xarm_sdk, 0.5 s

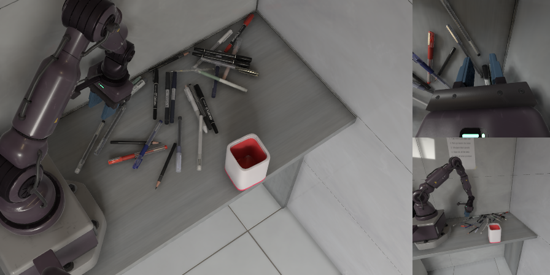R 245 182 62, -36 2 -93, -22 97 11, 32. Camera 6 -539 1248, 29 38 -88, 82 -57 2
arm.set_servo_cartesian([244.9, 182.4, 62.1, 173.5, -20.1, -165.1])
arm.set_gripper_position(291)

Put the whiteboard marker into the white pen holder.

arm.set_servo_cartesian([243.9, 186.8, 42.8, 173.5, -20.0, -165.1])
arm.set_gripper_position(192)
